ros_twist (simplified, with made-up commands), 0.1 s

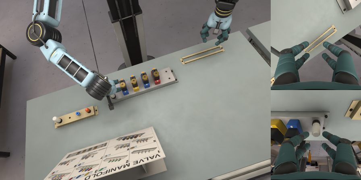R 450 -219 98, -43 1 -90, 1 -100 -1, 33, tips 19 -25 131, 19 25 131, -19 24 131, -19 -24 131. L 414 300 172, 1 0 -100, -67 -74 -1, 35, tips 18 26 131, 19 -26 131, -19 -26 131, -19 26 131. Base. Camera 834 -110 763, -45 1 -89, 29 95 -14

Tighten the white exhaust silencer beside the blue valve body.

right_twist: {linear: {x: 0.018, y: -0.024, z: 0.001}, angular: {x: -0.01, y: 0.00, z: 2.09}}
right_gripper: {position: 0.033}
right_thumb: {thumb_x: 0.000, thumb_y: 0.000, thumb_z: 0.000}
right_index: {index_x: 0.000, index_y: 0.000, index_z: 0.000}
right_middle: {middle_x: 0.000, middle_y: 0.000, middle_z: 0.000}
right_ring: {ring_x: 0.000, ring_y: 0.000, ring_z: 0.000}
left_twist: {linear: {x: 0.000, y: 0.000, z: 0.000}, angular: {x: 0.00, y: 0.00, z: 0.00}}
left_gripper: {position: 0.035}
left_thumb: {thumb_x: 0.000, thumb_y: 0.000, thumb_z: 0.000}
left_index: {index_x: 0.000, index_y: 0.000, index_z: 0.000}
left_middle: {middle_x: 0.000, middle_y: 0.000, middle_z: 0.000}
left_ring: {ring_x: 0.000, ring_y: 0.000, ring_z: 0.000}
cmd_vel: {linear: {x: 0.000, y: 0.000}, angular: {z: 0.00}}
